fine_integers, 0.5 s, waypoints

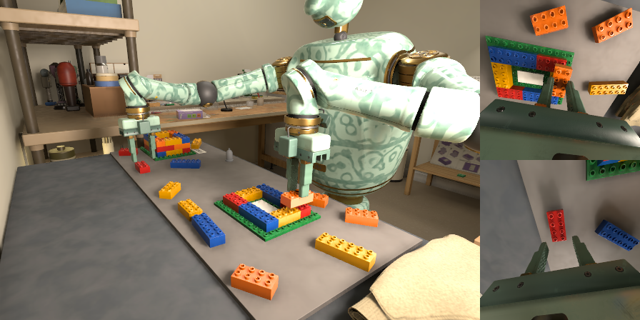R 642 -279 63, -1 2 -100, -100 -8 1, 47. L 458 204 85, 0 1 -100, 2 100 1, 24. Base. Camera 868 601 323, -53 -79 -30, -83 55 0
64187,-27931,6281,-23035,21338,322,4749,45845,20402,8472,261,31388,122,2446,0,0,0

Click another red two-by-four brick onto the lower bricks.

65156,-30262,5237,-21901,22391,176,4749,44986,19508,7577,-561,31393,123,24,-4,-10,0
